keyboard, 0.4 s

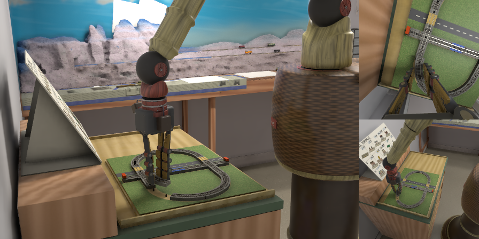R -69 399 971, 0 100 1, 75 0 66, 26. Base. Camera 468, -1 25 97, 100 3 0

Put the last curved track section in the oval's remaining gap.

> d4 f10 s15 q2 x10
